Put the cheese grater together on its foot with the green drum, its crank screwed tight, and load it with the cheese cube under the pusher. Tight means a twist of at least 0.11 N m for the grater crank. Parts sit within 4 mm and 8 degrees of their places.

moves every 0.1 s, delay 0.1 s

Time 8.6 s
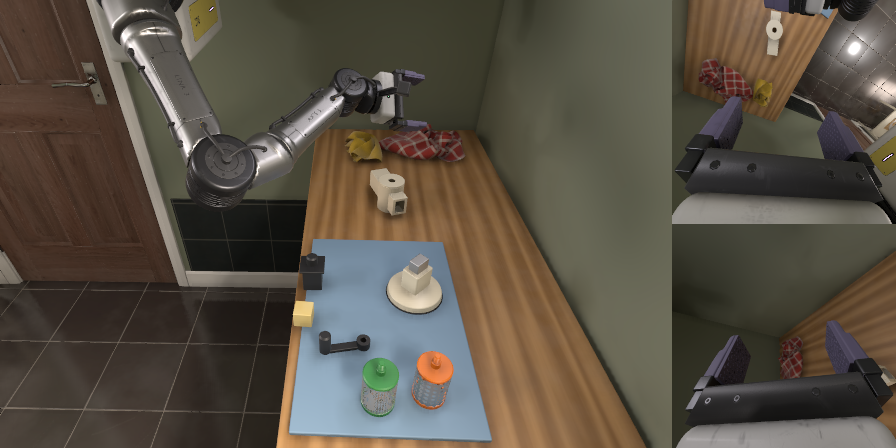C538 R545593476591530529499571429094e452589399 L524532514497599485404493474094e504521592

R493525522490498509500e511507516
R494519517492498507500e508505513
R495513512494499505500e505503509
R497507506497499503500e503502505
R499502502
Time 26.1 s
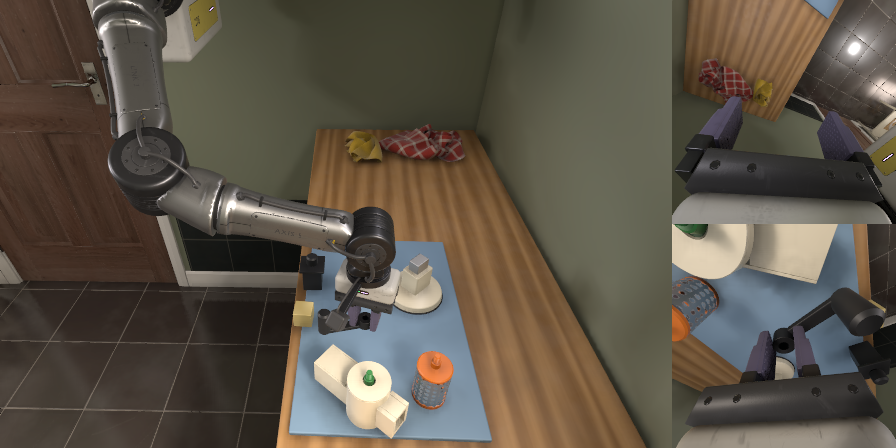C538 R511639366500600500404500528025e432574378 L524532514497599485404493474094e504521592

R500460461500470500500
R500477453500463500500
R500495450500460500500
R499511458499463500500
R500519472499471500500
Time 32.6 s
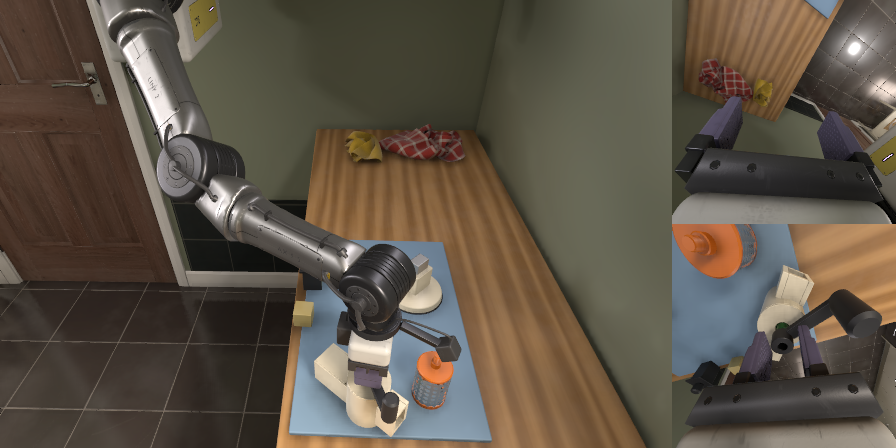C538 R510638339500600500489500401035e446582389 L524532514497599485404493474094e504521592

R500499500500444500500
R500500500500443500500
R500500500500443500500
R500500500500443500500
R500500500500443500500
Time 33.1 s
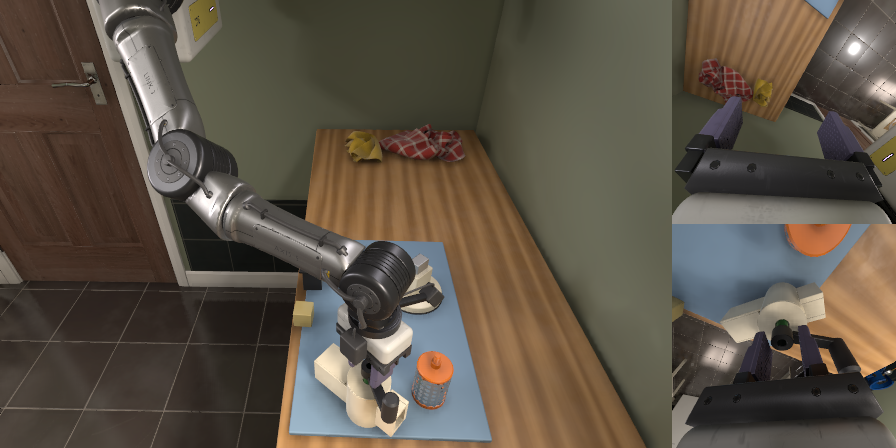C538 R510637339500600499579500439035e444580386 L524532514497599485404493474094e504521592

R499500500500443500500
R500500500501443500500
R500500500501443500500
R500500500500443500500
R500500500499444500500e498493494
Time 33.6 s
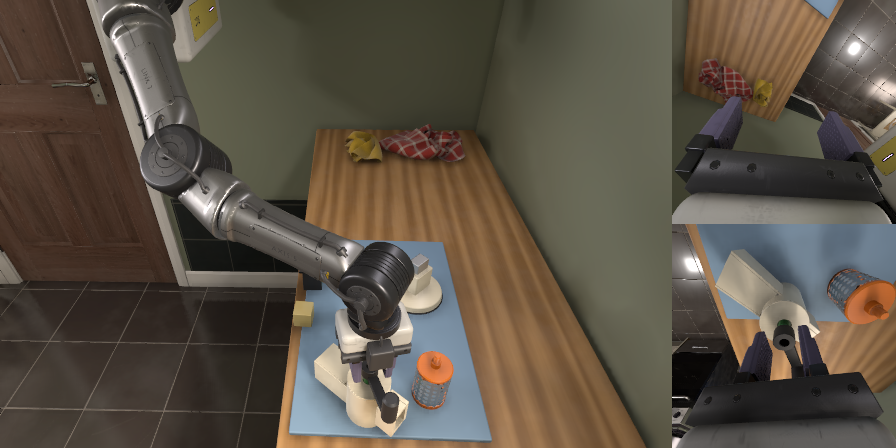C538 R510637339500600500593500537035e443577384 L524532514497599485404493474094e504521592

R500500500500443500500
R500499500500443500500
R500500500500443500500
R500501500500443500500
R500500500500443500500
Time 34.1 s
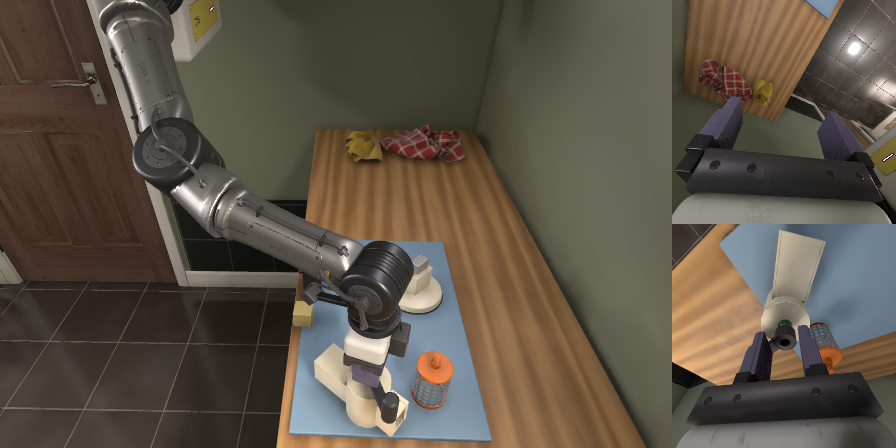C538 R510637339500600500515500599035e442574382 L524532514497599485404493474094e504521592

R500499500500443500500
R500500500500443500500
R500500500500444500500
R500500500500443500500
R500500500500443500500
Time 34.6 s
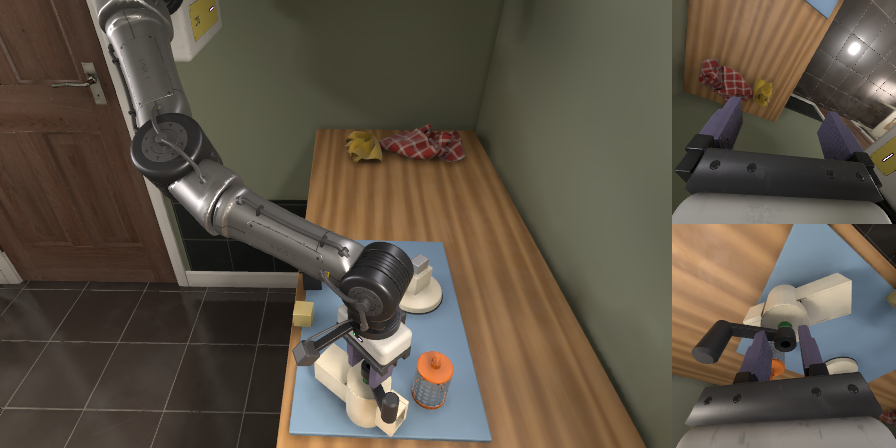C538 R510637339500600500423500564035e442572381 L524532514497599485404493474094e504521592

R500500500500443500500
R500501500500443500500
R500502500500443500500
R500503500500456500500
R500502500500478500500
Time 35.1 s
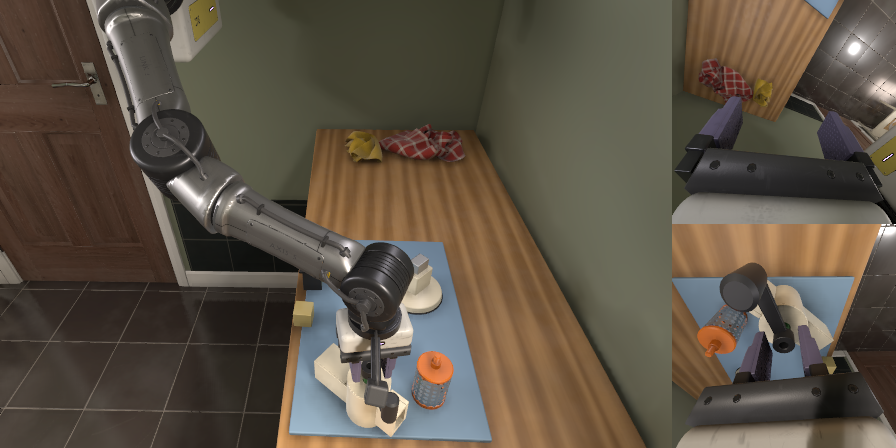C538 R510638339500600500405500468035e443571380 L524532514497599485404493474094e504521592

R500501500500494500500
R500500500
hold
R500500500500500500465
hold
hold
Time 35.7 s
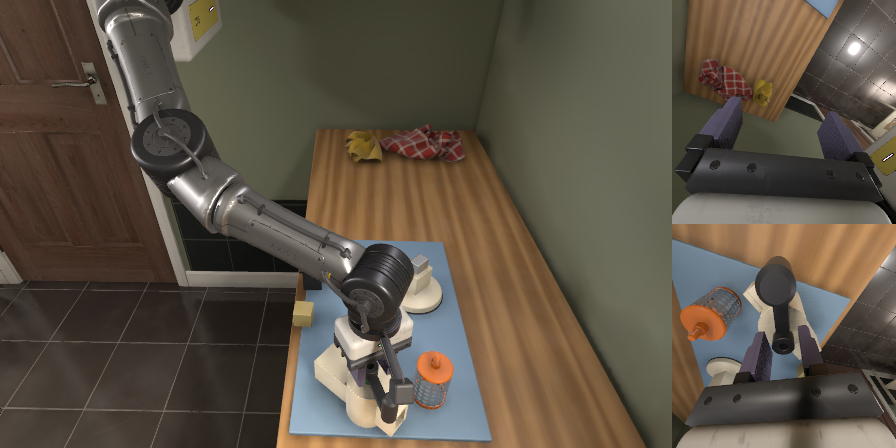C538 R510638339500600500409500457032e443571380 L524532514497599485404493474094e504521592

hold
hold
hold
R500502501
R499505502
R498506503500513500500
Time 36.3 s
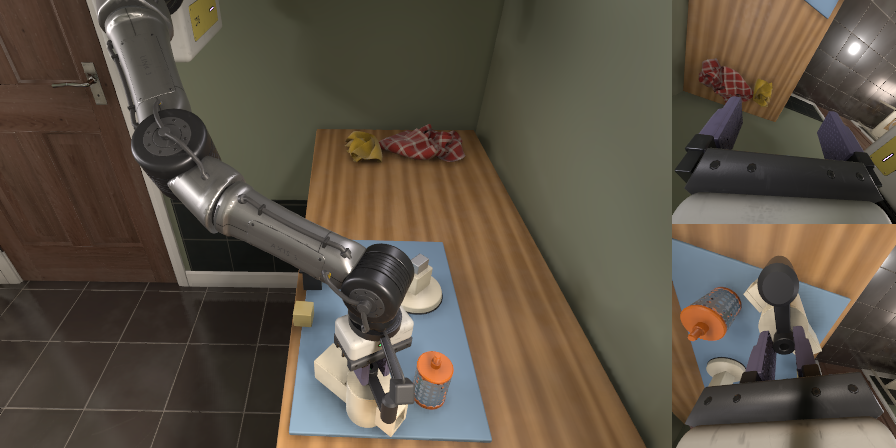C538 R510638339500600500409500458025e443571380 L524531514497599485404493474094e504521592

R498507502500536500500
R498507502500553500500
R497507502500559500500
R497507503500560500500e498503500
R498507503500560500500
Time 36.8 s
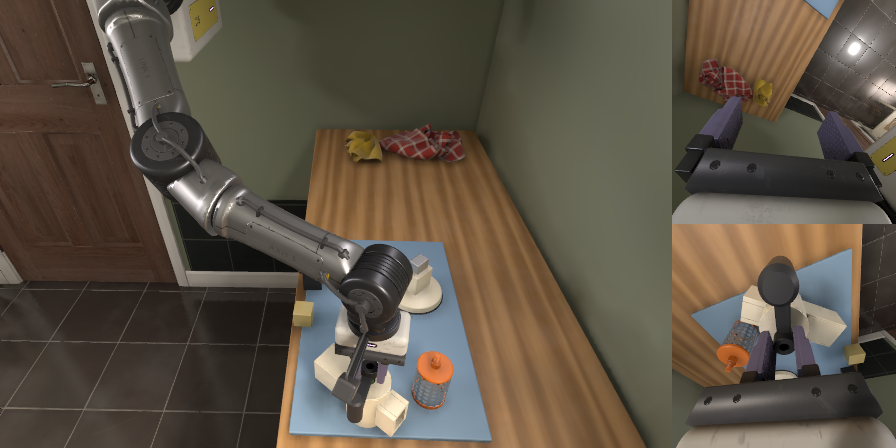C538 R510638339500600500409500542025e442572381 L524532514497599485404493474094e504521592

R498507503500560500500
R498507503501560500500
R498507503501560500500
R498507503501560501500
R499506503500560501500
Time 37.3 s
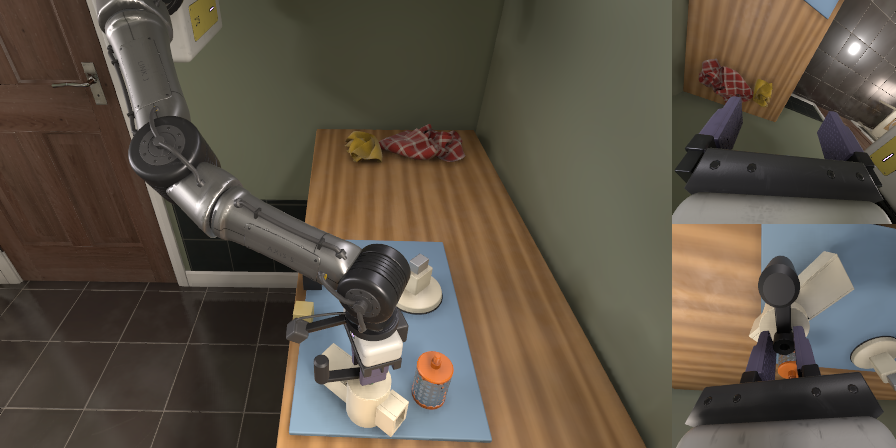C538 R510639340501600500494500600025e441574382 L524532514497599485404493474094e504521592

R499506503500560501500
R499506502500560500500
R499506502501560500500
R499506502500560500500
R499506502500560500500
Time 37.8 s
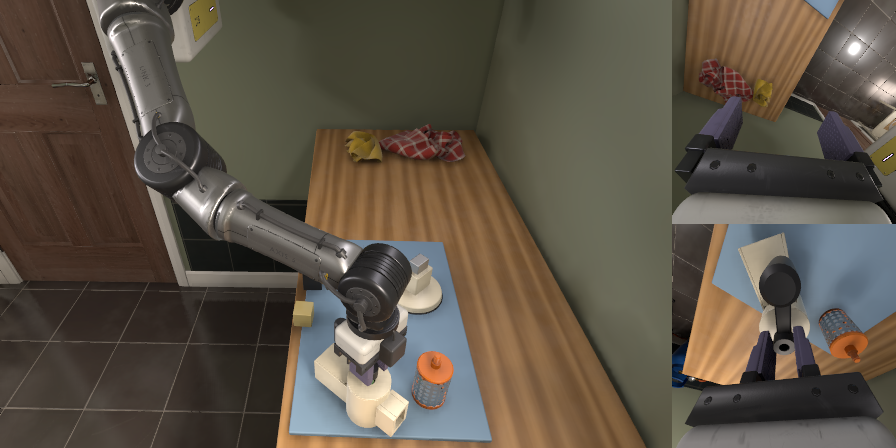C538 R510639340500600500585500553025e442577384 L524532514497599485404493474094e504521592

R499506502500560500500
R499506501501560500500
R499506501501561500500
R499506501500561500500e503504504
R499506501500560501500
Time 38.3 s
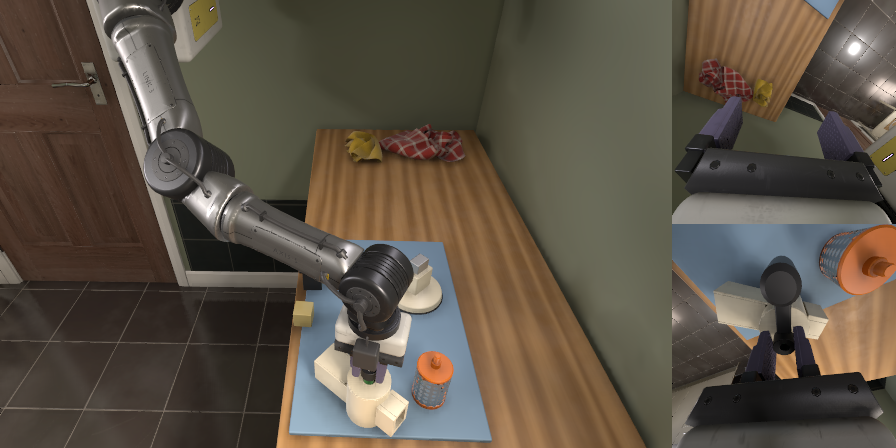C538 R510639340500600500586499449025e444580386 L524531514497599485404494474094e504521592

R498506501500560500500
R498506501500560500500
R498506501500560500500
R498506501500560501500
R498506501501560501500
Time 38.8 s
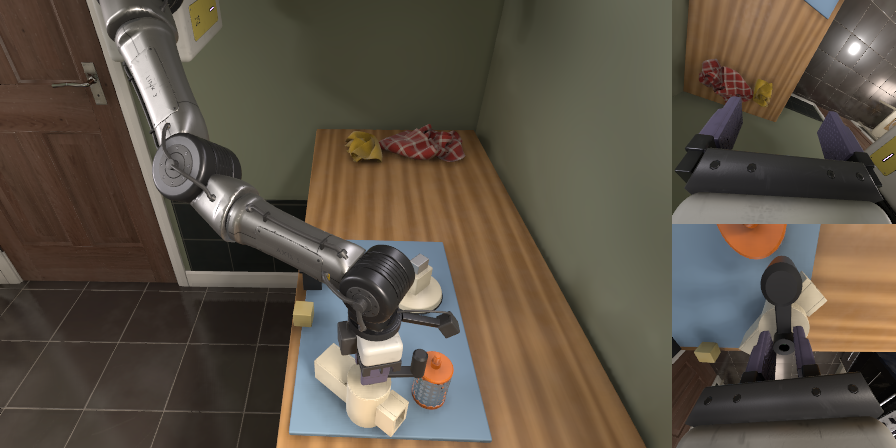C538 R511639340500600499496500400025e446583389 L524532514497599485404494474094e504521592

R498504501501547500500
R499501500500525500500
R500499500
hold
hold
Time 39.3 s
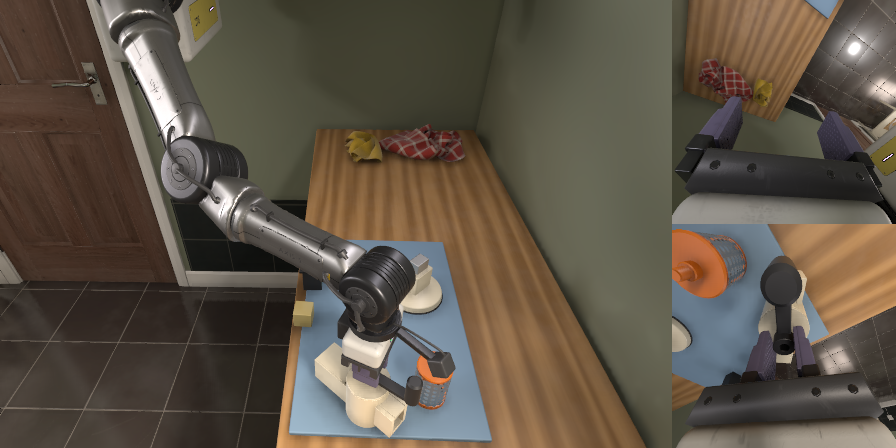C538 R510639340500600500455500411025e447583391 L524532514497599485404493474094e504521592

R500499499
hold
hold
hold
R501498499
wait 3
R500499500500500500515
R500499500500500500510
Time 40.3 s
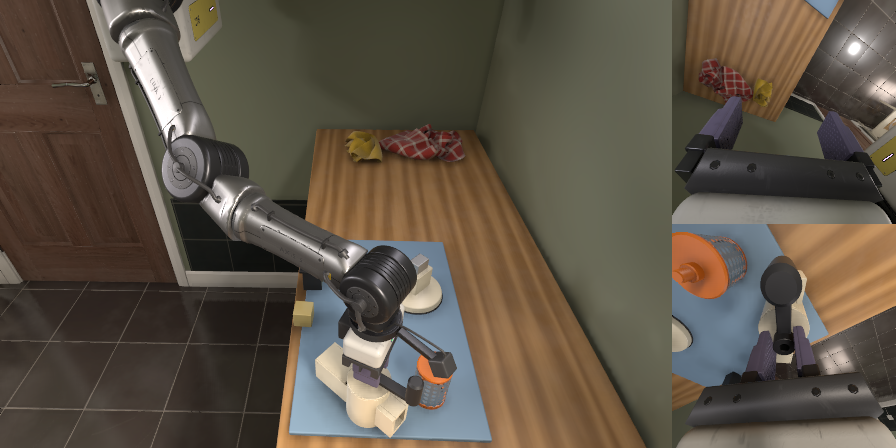C538 R511639339500600500455500411025e448583391 L524532514497599485404493474094e504521592

hold
hold
R499500500500496500500
R499499500500478500500
R499498500500457500500
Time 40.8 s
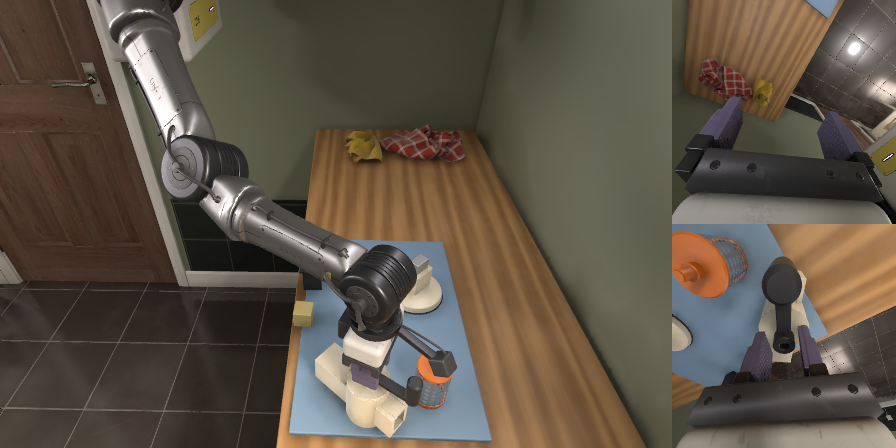C538 R510638339500600500460500408035e447583390 L524532514497599485404493474094e504521592

R500498500500447500500e494494492
R500499500500445500500
R500499500500444500500
R500500500500444500500
R500500500500445500500
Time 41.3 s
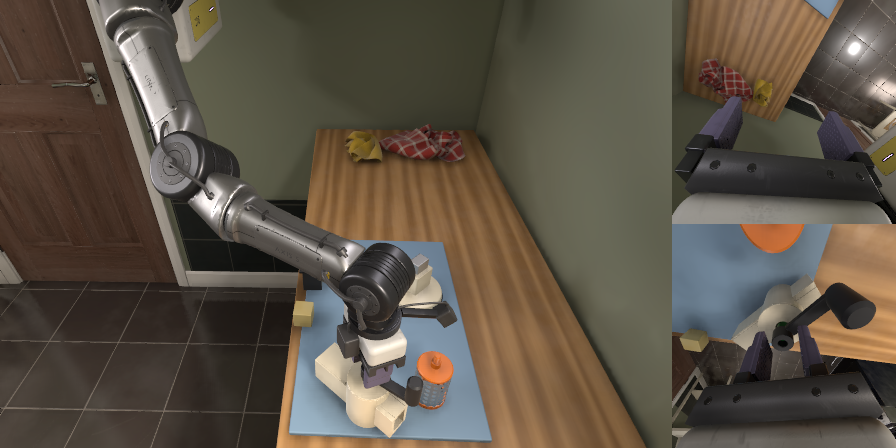C538 R510638339500600500552500415035e444580387 L524532514497599485404493474094e504521592

R500500500500445500500
R500500500500444500500
R500500500500444500500
R500500500500445500500
R500500500500445500500
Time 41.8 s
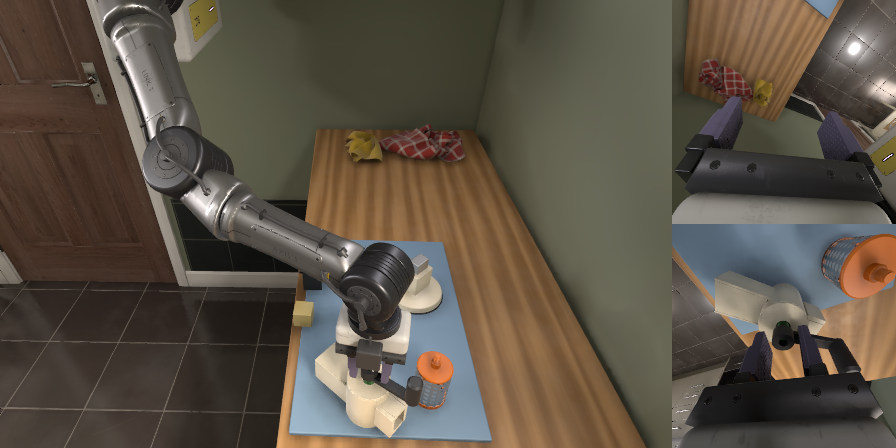C538 R510638339500600500600500499035e443578385 L524532514497599485404493474094e504521592

R500500500500445500500
R500500500500444500500
R500500500500444500500
R500500500500445500500
R500500500500445500500
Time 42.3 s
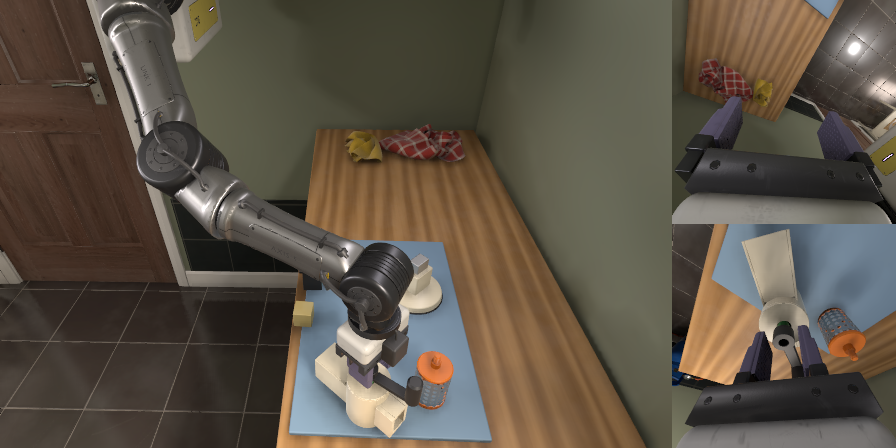C538 R510638339501600500554500584035e443576383 L524532514497599485404493474094e504521592

R500500500500445500500
R500501500500444500500
R500503500500448500500
R500502500500467500500
hold
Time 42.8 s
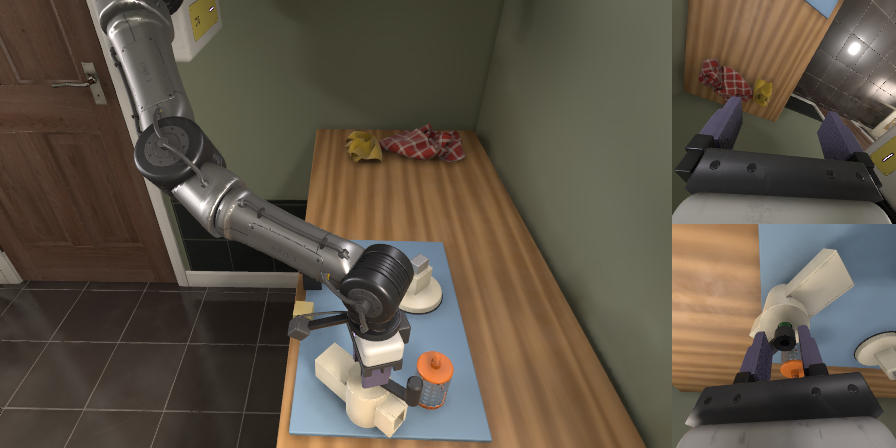C538 R510639339500600501463500593035e443574382 L524532514497599485404493474094e504521592

R500500499500498500500
hold
hold
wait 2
R500500501
R499501501
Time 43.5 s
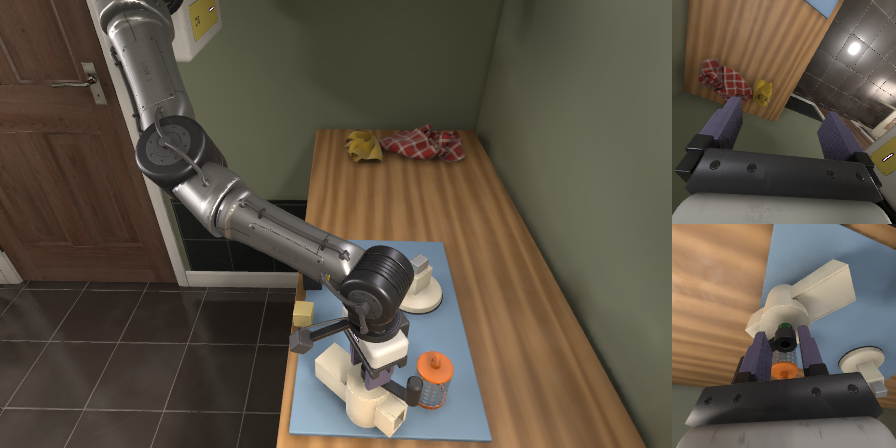C538 R510639339500600501458500591035e443574382 L524532514497599485404493474094e504521592

hold
R500500500
hold
hold
R500500500500500500465
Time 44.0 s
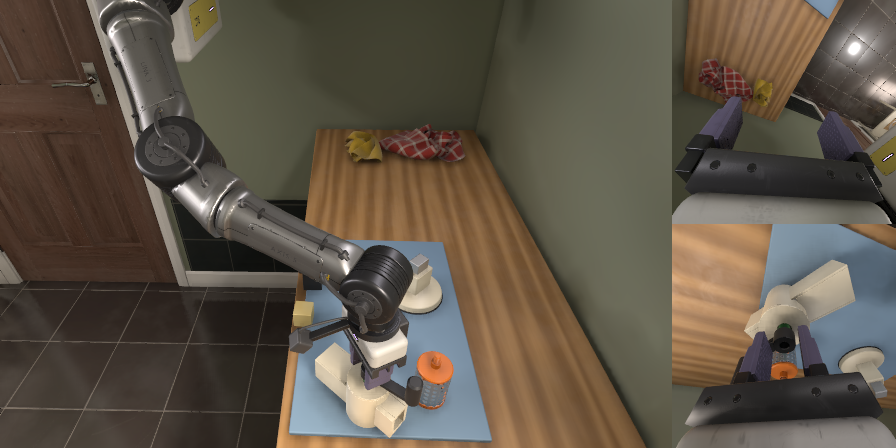C538 R510639340500600501458500591035e443574382 L524532514497599485404493474094e504521592

hold
hold
hold
hold
hold
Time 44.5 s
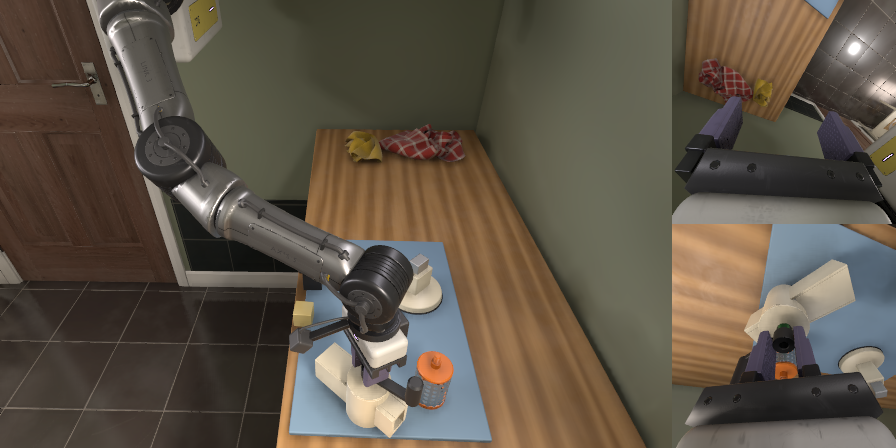C538 R510639340500600500458500591025e443574382 L524532514497599485404493474094e504521592

R499502501
R498505502e498499498
R498507502500512500500
R498507502500534501500
R498507502500550501500
R498507502500555501500
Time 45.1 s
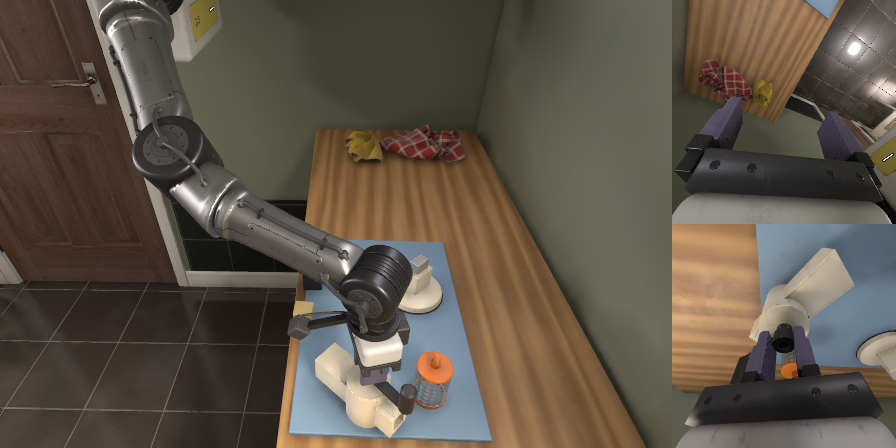C538 R510639340500600500498500600025e442574382 L524532514497599485404493474094e504521592

R498507503500556500500
R498507503500556500500
R498507503501556500500
R498507503501556500500
R498507503501556500500
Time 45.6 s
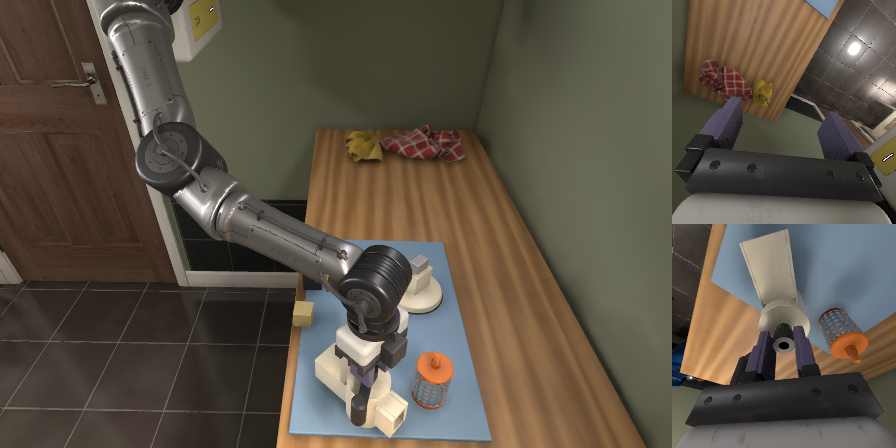C538 R510639339501600499584500555025e442577384 L524532514497599485404493474094e504521592

R498507503501556501500
R498507503501557501500
R498507503501557500500
R498507503500556500500
R498507503500556500500e501505503
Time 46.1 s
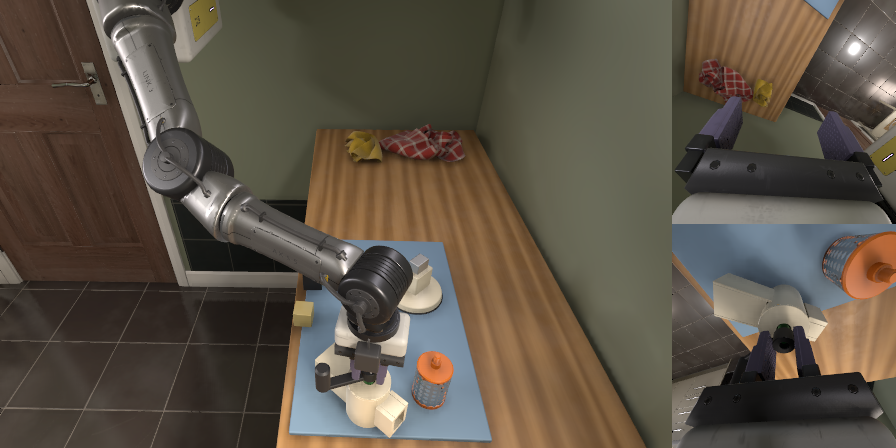C538 R510639340500600499591499458025e444580386 L524532514497599485404493474094e504521592

R499507503501556500500
R499507503501556500500
R499507503500557500500
R499507502500557501500
R499507502501556500500
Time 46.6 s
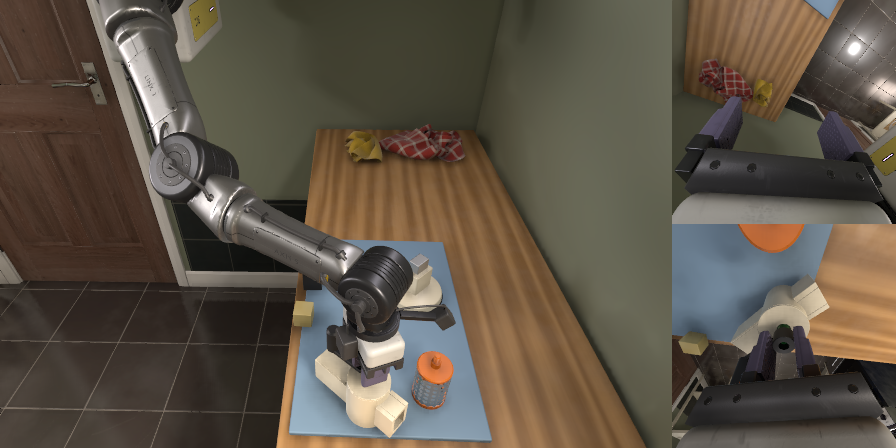C538 R510640340500600500512500401025e445582388 L524532514497599485404493474094e504521592

R499507502500556500500
R499505502500544500500
R500502501500523500500
R501500500
hold
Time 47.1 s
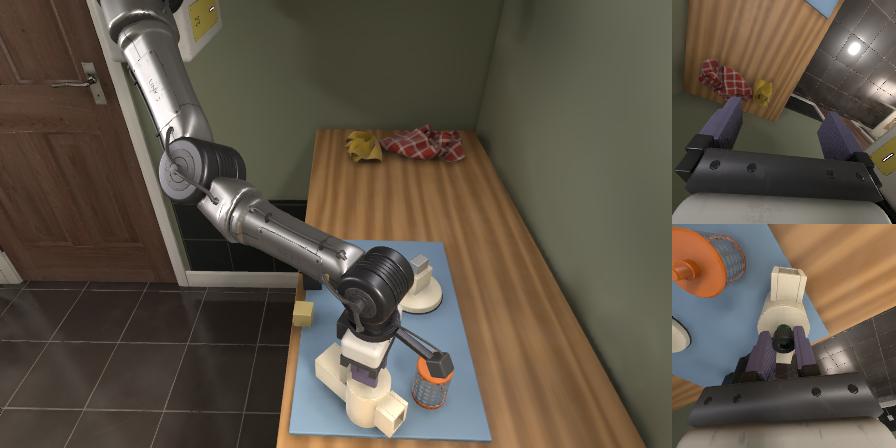C538 R510640340500600500454500411025e447584390 L524532514497599485404493474094e504521592

hold
R500499500
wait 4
R501499499
hold
hold
R500499500
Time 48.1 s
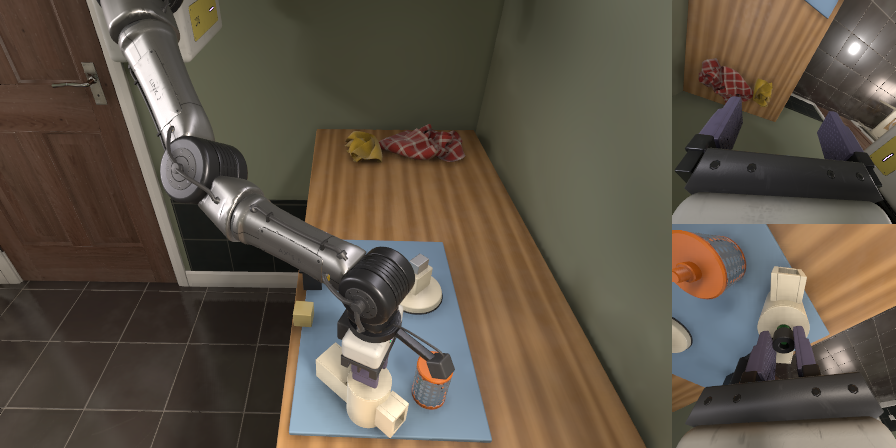C538 R510639340500600500454500411025e447583390 L524532514497599485404493474094e504521592

hold
R500499500500500500514
R500499500500500500510
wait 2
R500500500500497500500
R500499500500478501500
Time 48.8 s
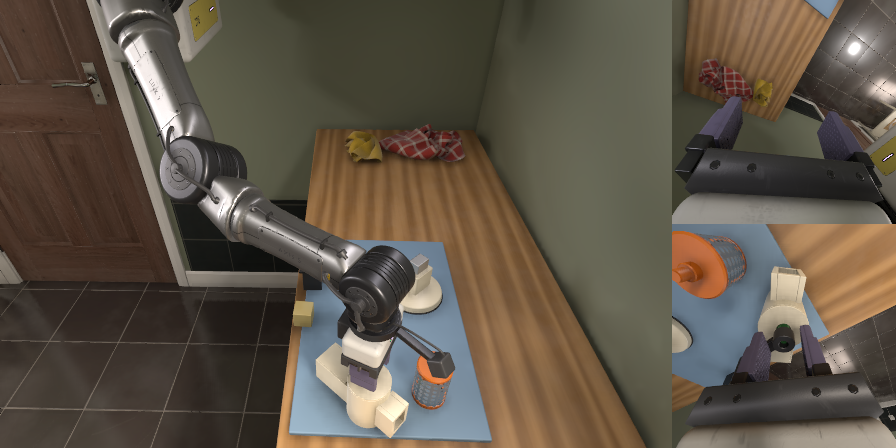C538 R510639339500600500454500411036e447583390 L524532514497599485404493474094e504521592

R500498500500457501500
R500498500500446500500
R499499500500445500500e493494492
R499500500500445500500
R500500499501444500500
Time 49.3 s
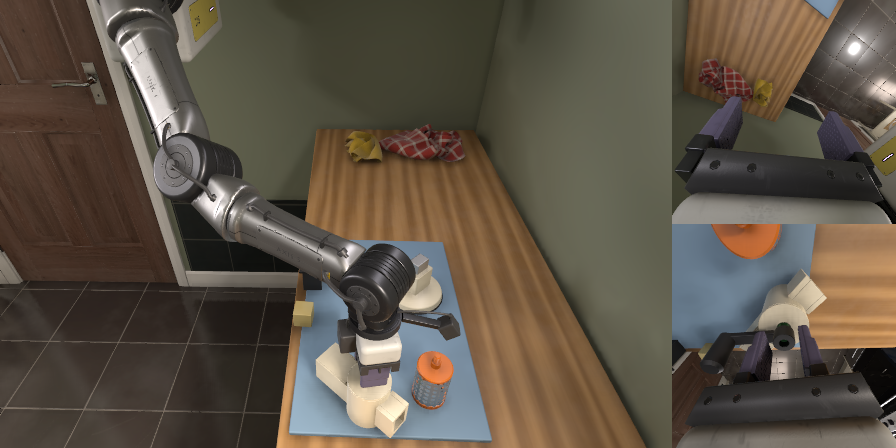C538 R510639340500600499533499406035e445581387 L524532514497599485404493474094e504521592

R500500500501444500500
R500500500500445500500
R500500500500445500500
R500500500500445500500
R501499500500445500500
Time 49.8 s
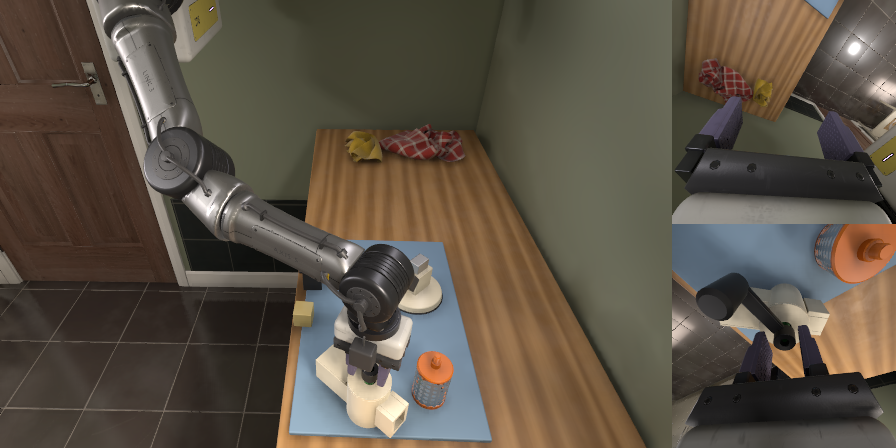C538 R510639339500600500597500478035e444578385 L524532514497599485404493474094e504521592

R500500500500445500500
R500500500500444500500
R500500500500444500500
R500500500500444500500
R500500500500445500500
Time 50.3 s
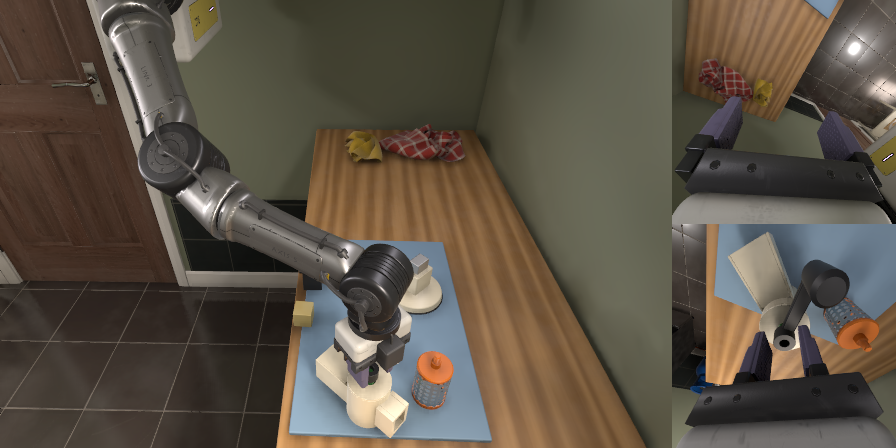C538 R510639340500600500571500571035e443576383 L524532514497599485404493474094e504521592

R500500500500445500500
R500500500500445500500
R500502500500444500500
R500504500500448501500
R500503500500467500500
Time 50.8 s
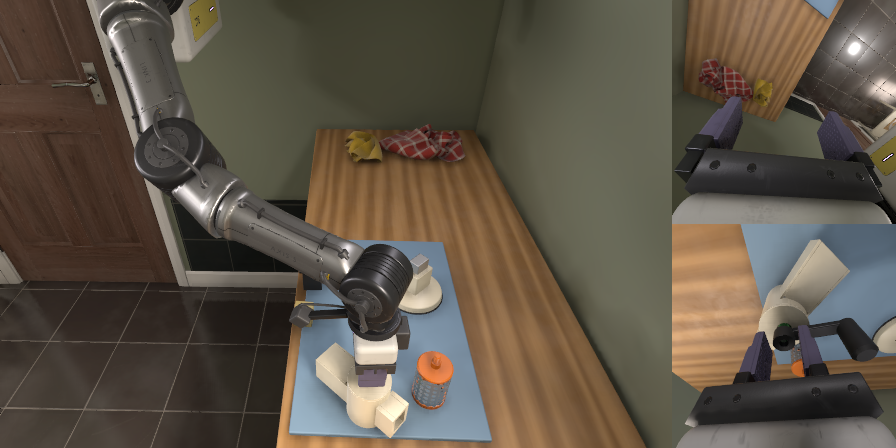C538 R510639339500600500478500598035e443574382 L524532514497599485404493474094e504521592

R500501500500487500500
hold
hold
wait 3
R500501500
hold
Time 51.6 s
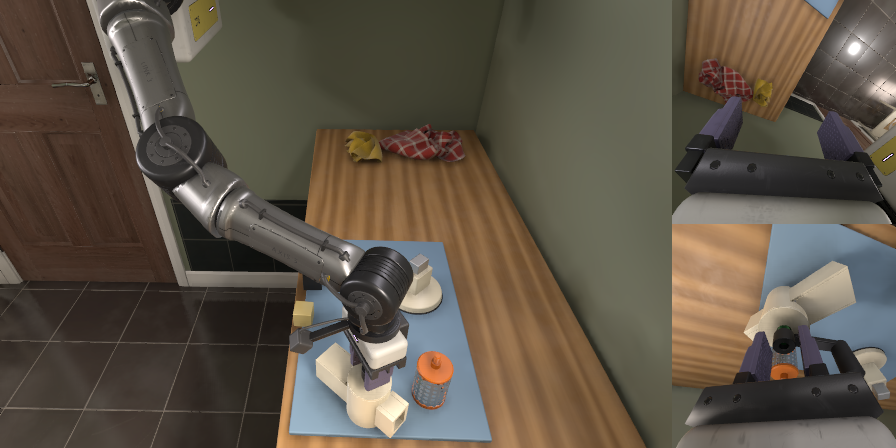C538 R510640339500600500459500591035e443574382 L524532514497599485404493474094e504521592

hold
hold
R500500500500500500465
hold
hold
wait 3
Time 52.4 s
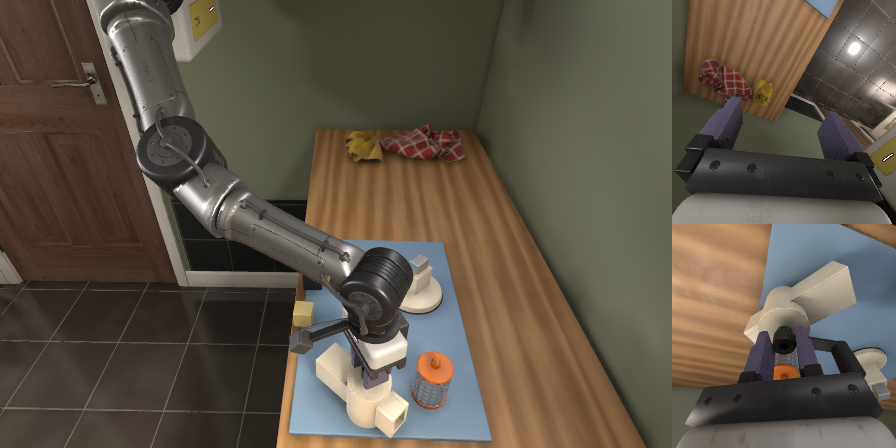C538 R510640339500600500459500591025e443574382 L524532514497599485404493474094e504521592

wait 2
R499502501
R499506502
R498508502500513500500
R498508503500535500500e499502501
R498508503500552500500
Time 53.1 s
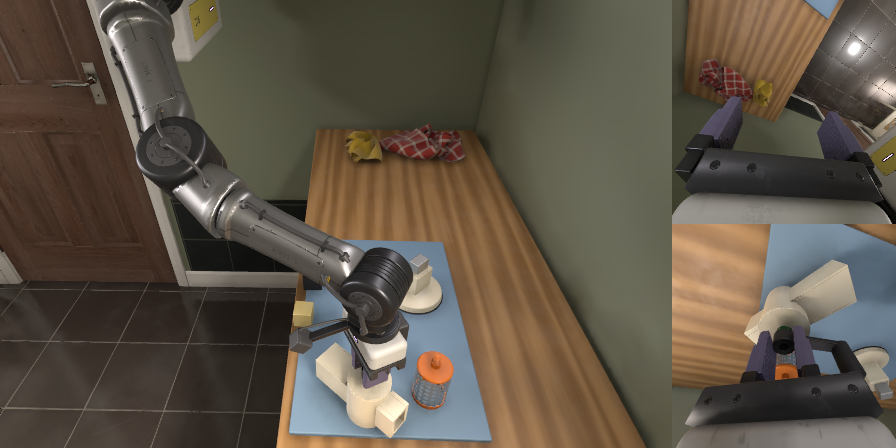C538 R510640339500600500472500596025e443575382 L524532514497599485404493474094e504521592

R498508503500559500500
R498508503500560500500
R498508503501559501500
R498508503501559501500
R498508503500560500500
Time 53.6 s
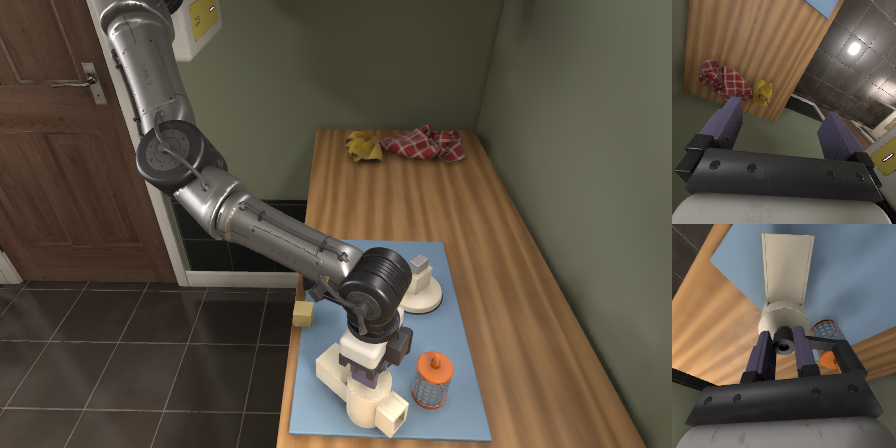C538 R510640340500600500569500573025e443577384 L524532514497599485404493474094e504521592

R498508502500559500500
R498508502501559500500
R498508502501559501500
R498507502500560501500
R498509503500560501500
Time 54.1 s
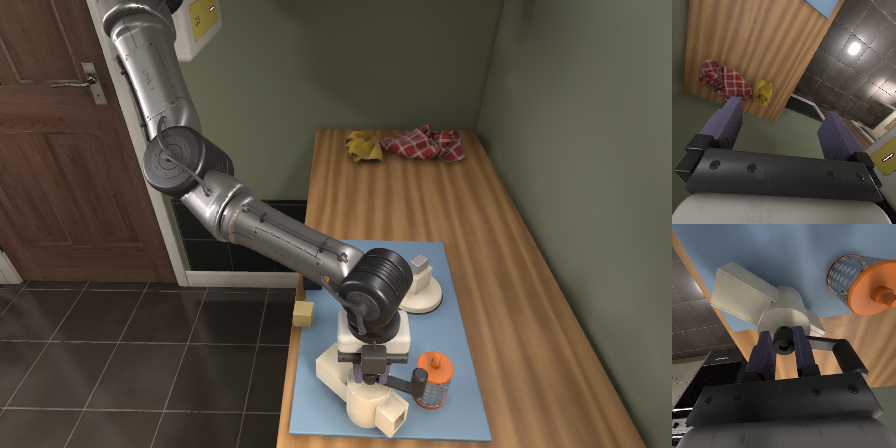C538 R510640340500600500597500475024e444580386 L524532514497599485404494474094e504521592

R497512504500560500500
R496513504501559500500e501507505
R496513504501559500500
R496513504501556501500
R496513504501550501500
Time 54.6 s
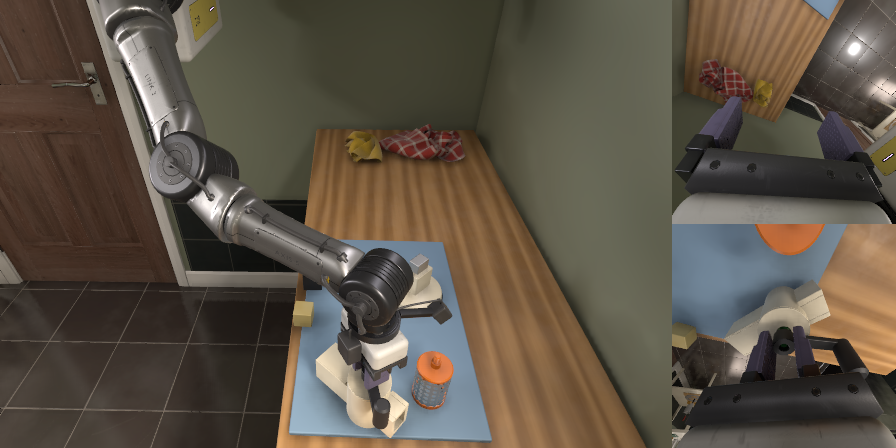C538 R511641340501600499525499403024e445582388 L524531513497599485404494474094e504521592

R496513504501543500500
R496513504501536500500
R496513505501528500500
R496513506502521500500
R497510505502514500500
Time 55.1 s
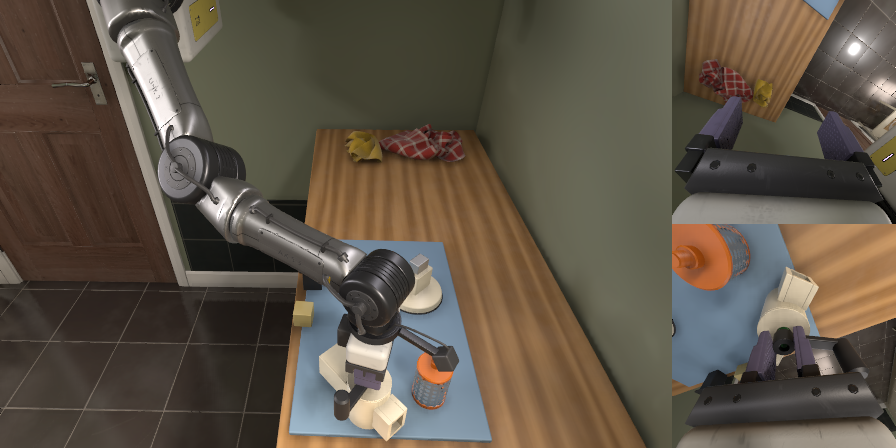C538 R510641339500600498462498408025e446584390 L524532513497599484404494474094e504521592

R499503504
R501500503
hold
R501500500
hold
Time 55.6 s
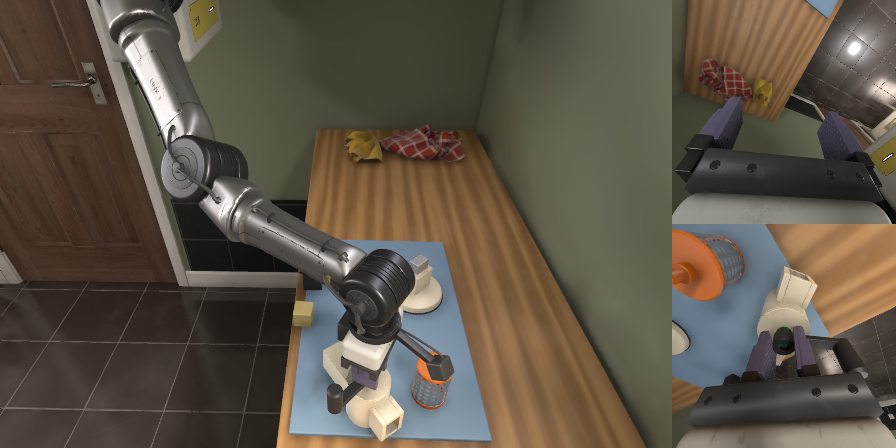C538 R510641339500600500454500411024e448583390 L524532514497599485404493474094e504521592

hold
R500500500500500500515
hold
hold
hold
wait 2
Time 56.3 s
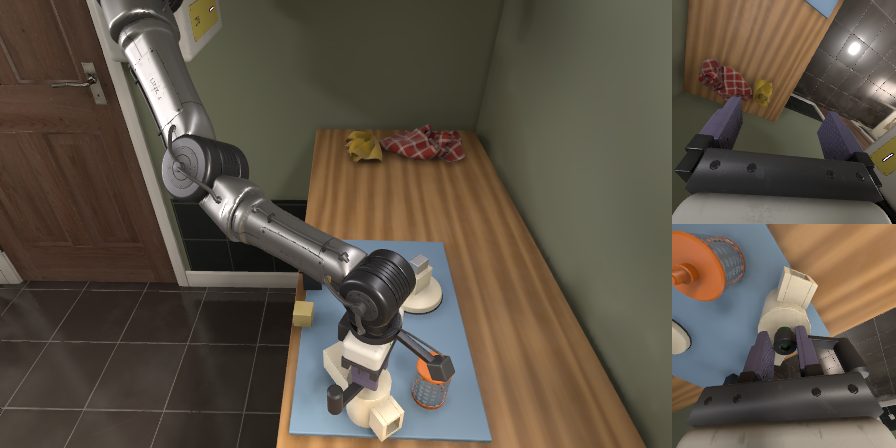C538 R510641339500600500454500411038e448583390 L524532514497599485404493474094e504521592

hold
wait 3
R500496501498493500532
R499491501496483501500
R498490501493472502500
R497492501491464503500e480501490
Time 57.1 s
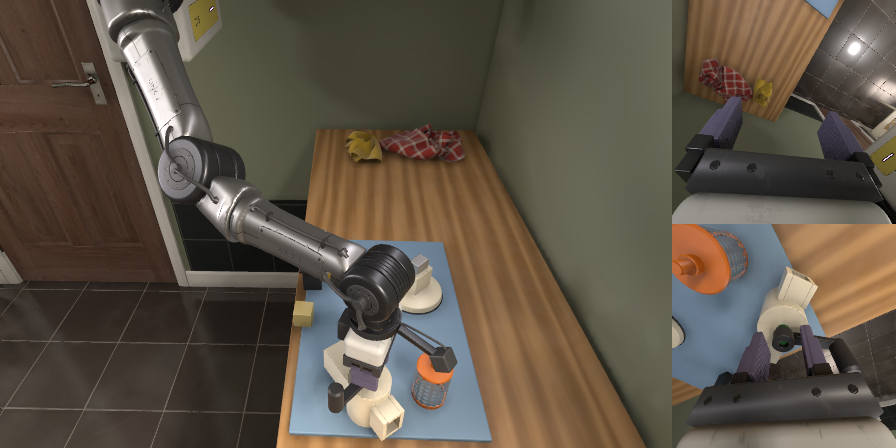C538 R510638340499600496469496405040e444584389 L524532514497599485404493474094e504521592

R497494503490459504500
R496495503490458505500
R497496504491459507500
R497498503491459509500
R497499503491459510500
